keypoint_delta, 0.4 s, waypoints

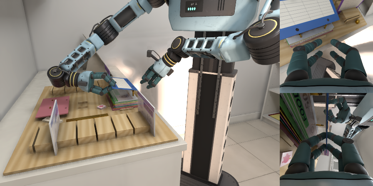R -117 241 758, 99 17 -2, 17 -98 6, 0, tips 18 -5 130, 19 6 130, -19 5 131, -19 -5 131. L 26 254 839, -62 71 32, 20 -25 95, 19, tips 19 18 131, 19 -18 131, -19 -18 131, -19 18 131. Base. Camera 1140, -1 34 94, 100 2 0

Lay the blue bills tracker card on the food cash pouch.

R500511501502495497501495497t500532475i500456452m500455450r500545451 L500500500501499504499501496t500500500i500500500m500500500r500500499 B500500500
